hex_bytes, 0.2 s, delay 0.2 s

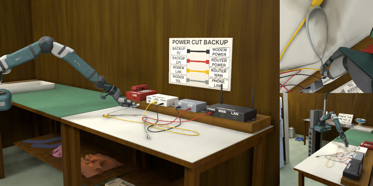R -37 387 1799, 90 22 -38, 12 70 71, 0, tips 14 35 124, 16 55 126, 6 45 63. Base. Camera 453, 0 17 99, 100 1 0

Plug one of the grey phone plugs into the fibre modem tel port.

78186F81B78C66E589FFF800800800800800800800800800800800800
